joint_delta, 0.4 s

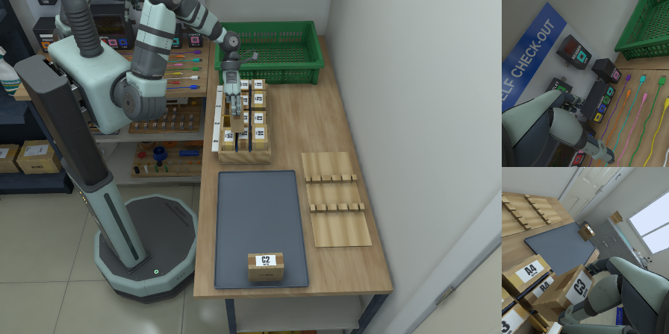R joints 153 -9 6 118 36 -58 114, 364 -276 231, 1 -1 -100, -67 -75 0, 76, tips 13 -5 105, 20 83 105, 5 83 105, -9 36 47. L joints 161 -12 -49 133 -29 -2 1, 398 390 282, 1 0 -100, -88 -47 -1, 81, tips 13 10 103, 18 -89 104, 3 -89 105, -11 -90 102. Torso joints 744. Base. Camera -295 -1037 1098, 44 47 -77, 72 -69 0

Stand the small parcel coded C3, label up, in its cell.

R442457585388510412585486t500512502i500494501m500494500r500500500 L500500500501500500500500
